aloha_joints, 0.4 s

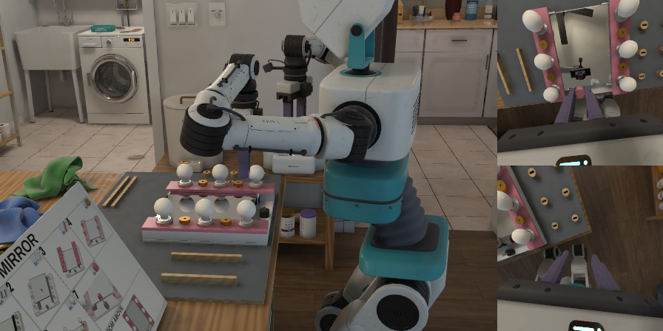R joints 107 47 -79 135 -65 98 -76, 280 -160 156, 0 0 -100, -24 -97 0, 57. L joints 102 44 -77 128 109 -101 -78, 320 150 152, 1 1 -100, 26 -97 0, 22. Torso joints 290. Base. Camera -158 1362 651, 34 -87 -35, -94 -35 -2
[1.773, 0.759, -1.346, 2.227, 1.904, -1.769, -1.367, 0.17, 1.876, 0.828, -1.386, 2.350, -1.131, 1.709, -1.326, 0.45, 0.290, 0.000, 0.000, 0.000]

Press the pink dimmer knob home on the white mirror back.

[1.708, 0.656, -1.436, 2.355, 1.803, -1.646, -1.167, 0.00, 1.876, 0.828, -1.386, 2.351, -1.132, 1.708, -1.325, 0.45, 0.290, 0.000, 0.000, 0.000]
